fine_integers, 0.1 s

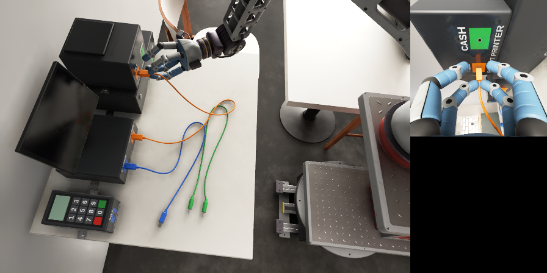R 894 -167 138, 86 51 -6, -4 -4 -100, 27, tips 18 -23 147, 18 21 147, -18 9 146, -18 -7 146. Camera 712 311 759, 1 -41 -91, -99 -11 4
89390,-16657,13849,-14721,8249,-8004,2742,1818,-2256,14662,1842,2087,14689,-1842,903,14650,-1842,-655,14578

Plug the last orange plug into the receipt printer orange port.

90035,-16700,13856,-14647,8323,-8215,2774,1815,-2264,14660,1842,2136,14711,-1842,-4186,9968,-1842,4243,10022
